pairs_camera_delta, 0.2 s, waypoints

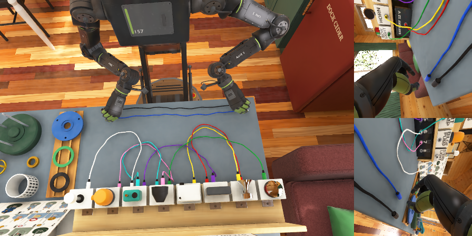R -321 -12 1028, -70 34 62, 6 90 -43, 12, tips 15 28 124, 15 66 125, 6 43 74, -10 40 66, -21 39 60. L 308 -51 1009, 76 25 60, -4 -90 43, 11, tips 15 -28 125, 15 -66 125, 6 -43 74, -10 -40 66, -21 -39 59. Base. Camera 988, -4 -37 -93

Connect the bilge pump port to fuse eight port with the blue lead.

R: position x=-1 y=+1 z=+4 rotation rx=+0.1 ry=+0.1 rz=+0.0 grip=+1 thumb thumb_x=+0 thumb_y=-2 thumb_z=+0 index index_x=+0 index_y=+1 index_z=+0 middle middle_x=+0 middle_y=+0 middle_z=+0 ring ring_x=+0 ring_y=+0 ring_z=-1 little little_x=+0 little_y=+1 little_z=+0 | L: position x=+0 y=+0 z=+4 rotation rx=+0.1 ry=-0.1 rz=+0.0 grip=-1 thumb thumb_x=+0 thumb_y=+1 thumb_z=+0 index index_x=+0 index_y=-1 index_z=+0 middle middle_x=+0 middle_y=+0 middle_z=-1 ring ring_x=+0 ring_y=-1 ring_z=-1 little little_x=+0 little_y=+0 little_z=-1 | base forward=+0 left=+0 turn_left=+0.0
